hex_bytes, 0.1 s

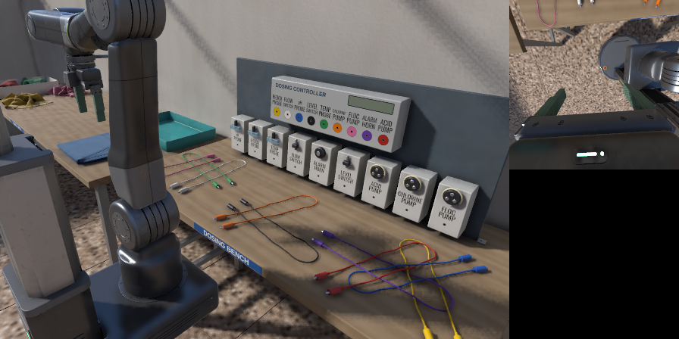R -447 267 920, 0 100 0, 71 0 -70, 110. Base. Camera 615, 1 43 90, 100 -1 0

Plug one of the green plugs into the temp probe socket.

7FB7FF86E800800800000800800800
